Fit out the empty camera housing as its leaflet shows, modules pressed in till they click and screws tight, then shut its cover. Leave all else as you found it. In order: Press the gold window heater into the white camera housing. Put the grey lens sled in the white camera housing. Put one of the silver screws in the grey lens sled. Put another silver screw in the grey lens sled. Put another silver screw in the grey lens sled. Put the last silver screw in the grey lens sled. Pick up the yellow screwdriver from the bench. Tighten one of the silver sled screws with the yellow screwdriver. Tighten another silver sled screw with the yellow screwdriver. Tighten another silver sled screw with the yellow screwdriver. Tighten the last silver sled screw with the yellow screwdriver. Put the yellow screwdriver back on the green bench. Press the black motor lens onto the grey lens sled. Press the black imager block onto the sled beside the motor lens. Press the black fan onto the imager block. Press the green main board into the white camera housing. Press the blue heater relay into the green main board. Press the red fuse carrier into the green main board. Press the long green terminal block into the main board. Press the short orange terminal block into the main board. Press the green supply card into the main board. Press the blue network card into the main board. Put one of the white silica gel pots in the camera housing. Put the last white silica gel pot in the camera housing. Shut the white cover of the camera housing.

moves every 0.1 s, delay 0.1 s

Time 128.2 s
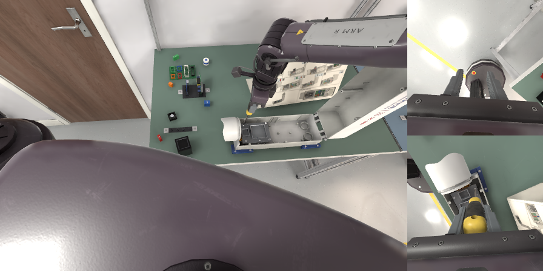C566 R546642340500600499521501598031e581532287 L378639293500600499577500564043e381528231 E520566

R501504497501545500500
R501504498501554500500
R501504498500556500500
R501504498500557500500
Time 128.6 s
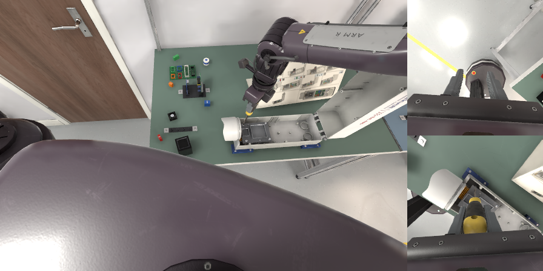C566 R546642341500600499576500565031e584537287 L378639293500600499577500564043e381528232 E520566

R501504498501557500500e505514499
R500504498501556500500e504513499
R500504498501556500500e504514499
R501504499500557500500e502514500
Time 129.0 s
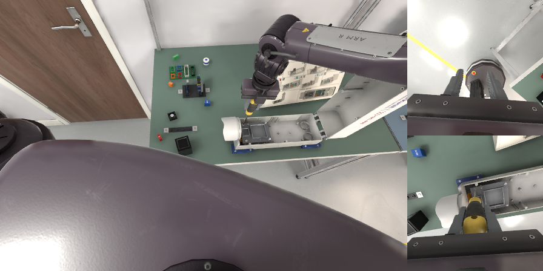C566 R545641340500600500599500484031e586542286 L378639293500600499577500564043e381528232 E520566

R501504500500557500500e499509501
R500504499500557499500e497506501
R500504499500556499500e497504502
R501504499500556499500e497502502
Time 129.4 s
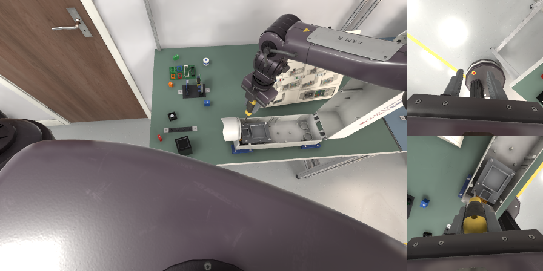C566 R545642341500600499553500415031e587546286 L378639293500600499577500564043e380528232 E520566

R501504499500556500500e498501502
R502504499500556500500e499502502
R502504499500557500500e498502501 Le499500503
R501504499500557499500e497503502
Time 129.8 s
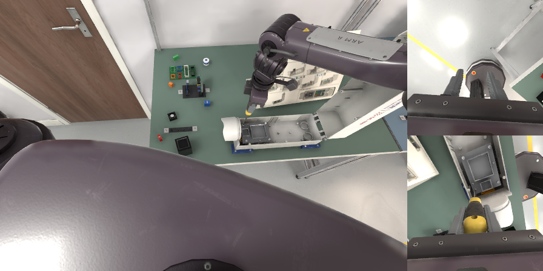C566 R545642341499600500471499404031e587546286 L378639293500600499577500564043e381528232 E520566

R501504499500556499500e497503502
R502504498500556500500e499501501
R502504498500557500500e500503500 Le499500501
R502504498500557500500e499503501
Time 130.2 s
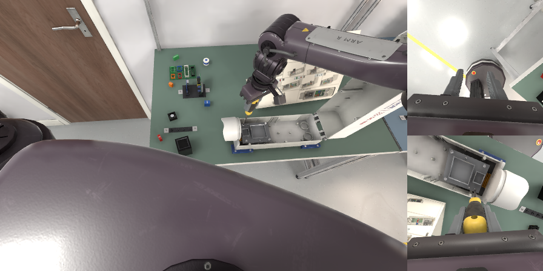C566 R545642341500600500408500460031e586546286 L378640293500600499577500564043e381528232 E520566

R502504498500552500500e499504500
R502504498500533500500
hold
hold
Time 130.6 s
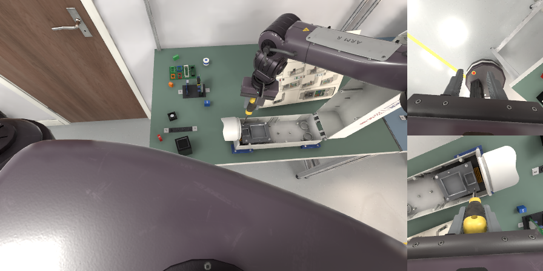C566 R545642342500600500402500519031e586547286 L378640293500600499577500564043e381528232 E520566

hold
R501499498500498500500
R501495498500492500500
R501494498500475500500
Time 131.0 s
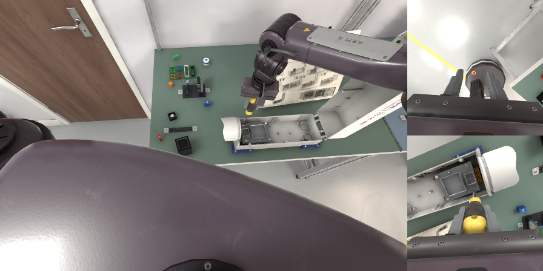C566 R545642341500600500401500515031e587546286 L378639293500600499577500564043e380528232 E520566

R499496498500457500500
R499499497500449500500e491485503
R499499498500448500500
R500498498500448500500
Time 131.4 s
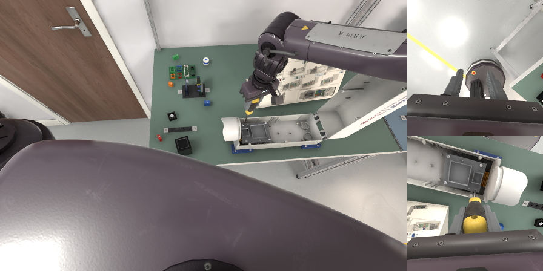C566 R545640341500600500412500452031e585541286 L378639293500600499577500564043e381527231 E520566

R500499498500448500500
R501499498500448501500e491486502
R501499497500448501500
R501499497501448500500
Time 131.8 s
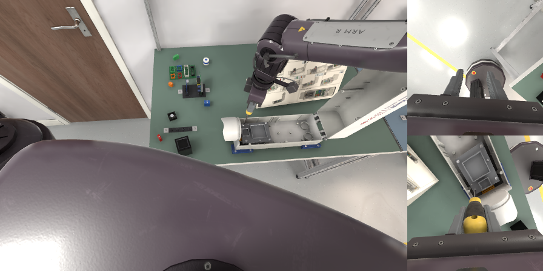C566 R545640341500600500474500403031e583535286 L378639293500600499577500564043e381528231 E520566

R501499497501448500500
R501499498500448500500e496498501
R501499498500448500500e499503501
R502500498500447500500e498501501
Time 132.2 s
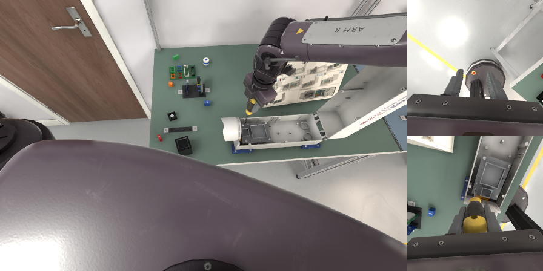C566 R545640340500600500552500415031e581531287 L378639293500600499577500564043e381528231 E520566

R502499498500448500500e498501501
R501499498500448500500e501502500
R502500498501451500500
R501503498500470501500e498502501
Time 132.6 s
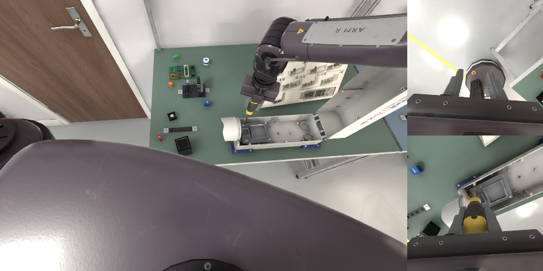C566 R545641340500600500598500479031e581531286 L378639293500600499577500564043e381528231 E520566

R500505499
R501505499500502500500e501511502
R501504499501509500500e504512501
R501504499501527500500e507515500
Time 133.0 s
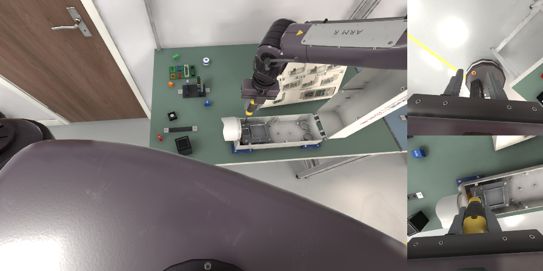C566 R545642340500600500600500492031e581533287 L378639293500600499577500564043e381528232 E520566

R501504499500544500500e507518500
R501504499500552500500e505517500
R501504499500554500500
R501504499500555500500e503515500
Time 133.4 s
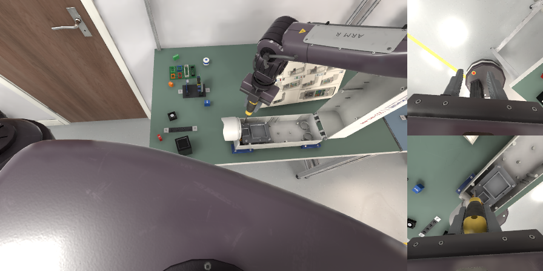C566 R545641340500600500575500434031e584538287 L379639293500600499577500564043e381528232 E520566

R501504499500552500500e503514500
R501504499500533499500e502509501
R502504498500513500500
R502504498
